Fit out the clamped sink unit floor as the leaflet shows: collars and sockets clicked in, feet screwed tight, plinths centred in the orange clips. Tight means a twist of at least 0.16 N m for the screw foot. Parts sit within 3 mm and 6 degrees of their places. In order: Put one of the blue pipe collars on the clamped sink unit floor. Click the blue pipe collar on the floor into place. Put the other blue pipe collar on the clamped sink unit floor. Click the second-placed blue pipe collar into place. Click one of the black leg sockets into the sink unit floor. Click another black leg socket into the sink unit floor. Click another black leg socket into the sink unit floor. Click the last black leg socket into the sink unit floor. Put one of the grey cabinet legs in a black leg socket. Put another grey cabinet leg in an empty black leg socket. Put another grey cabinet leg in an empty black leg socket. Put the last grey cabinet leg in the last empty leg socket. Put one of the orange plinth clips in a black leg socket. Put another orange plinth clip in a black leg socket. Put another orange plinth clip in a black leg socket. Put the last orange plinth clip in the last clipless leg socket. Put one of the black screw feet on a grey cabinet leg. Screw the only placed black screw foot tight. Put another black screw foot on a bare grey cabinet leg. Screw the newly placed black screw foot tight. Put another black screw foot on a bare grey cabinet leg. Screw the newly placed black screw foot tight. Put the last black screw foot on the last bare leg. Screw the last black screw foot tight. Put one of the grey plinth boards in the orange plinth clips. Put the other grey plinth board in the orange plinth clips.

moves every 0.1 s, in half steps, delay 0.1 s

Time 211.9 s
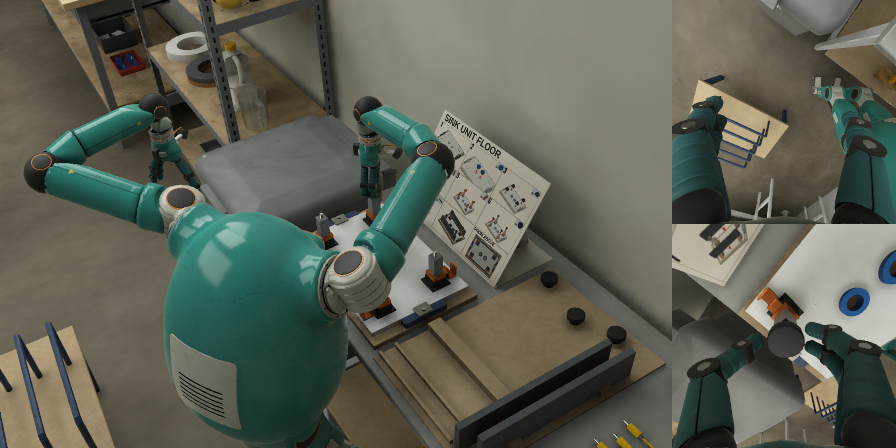C540 R499787633500600500498500400046t500468645i512531646m488531647e531723566 L368770631500600500584500446126t500575645i512426647m488426647e314719580

R498500501502382499500
R498500501500382500500
R500500500500380500500
R498500501500380500500
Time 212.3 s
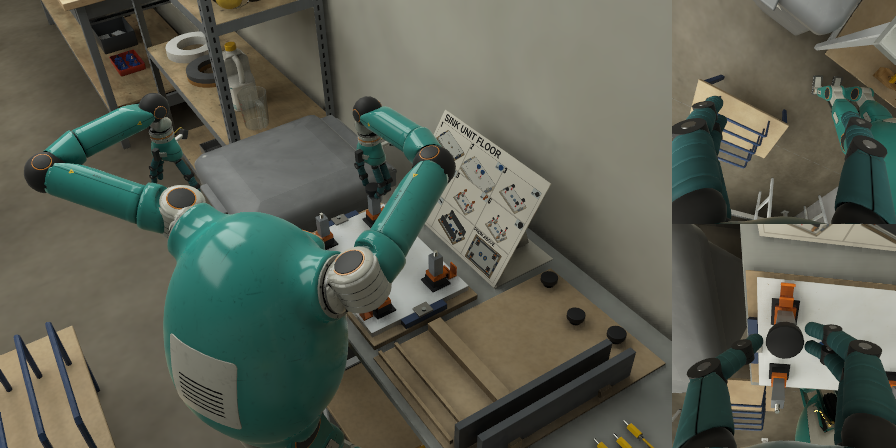C540 R498786633500600500569500427046t500468645i512531646m488531647e532726566 L368770631500600500584500446126t500575645i512426647m488426647e314719580

R499500498500382500500
R497500499502382499500
R499500498502380499500
R499500498499380498500
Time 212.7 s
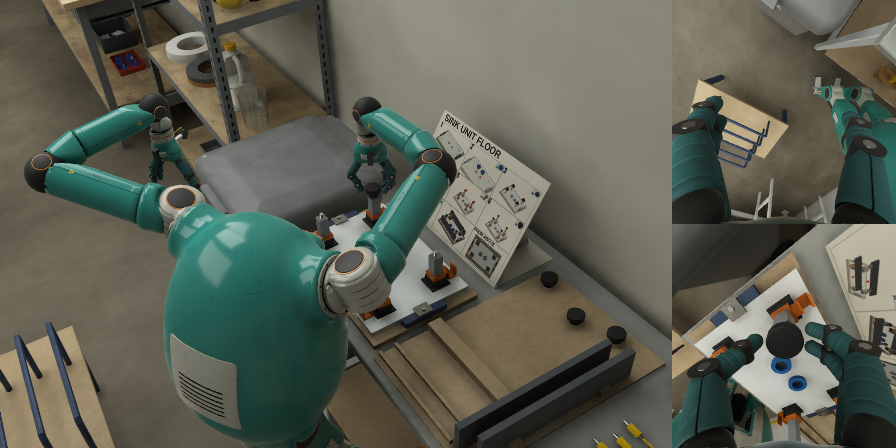C540 R498786633500600500600500508046t500468645i512531646m488531647e532728566 L368770631500600500584500446126t500575645i512426647m488426647e314719580

R501500497499382498500
R499500498500382500500
R499500498500380500500
R502500499500380500500
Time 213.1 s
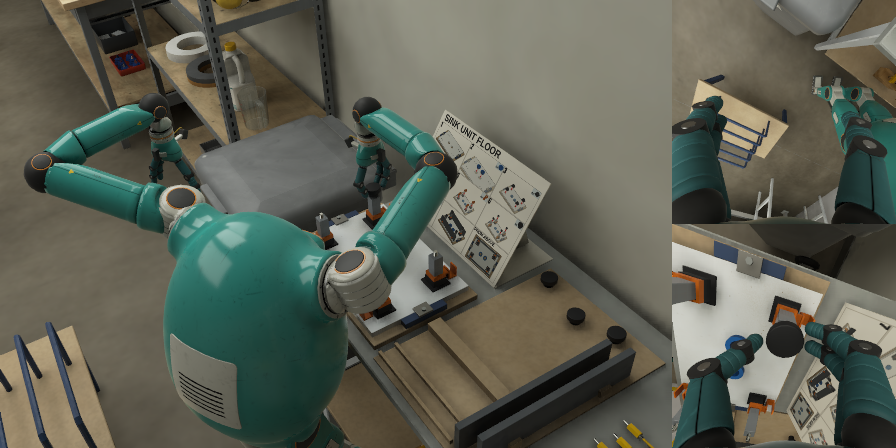C540 R498786632500600500557500582046t500468645i512531646m488531647e533730566 L368770631500600500584500446126t500575645i512426647m488426647e314719580

R502500499500380500500
R502500499500390500500t500504500i500496500m500495500e502498499
R500500500500430500500t500505500i500495500
R500500500t500505500m500495500
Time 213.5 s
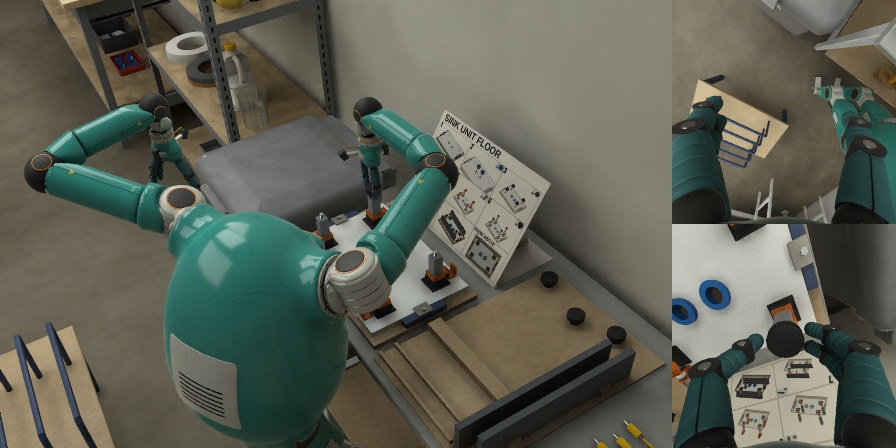C540 R498786632500600500475500597040t500471645i512528646m488528647e533731566 L368770631500600500584500446126t500575645i512426647m488426647e314719580

Rt500505500i500495500m500495500
Rt500505500i500495500m500495500
Rt500501500i500499500m500499500
Rt500506498i500496499m500495498
Rt500512496i500492498m500491497
R500500500500508500500t500516495i500489497m500488497
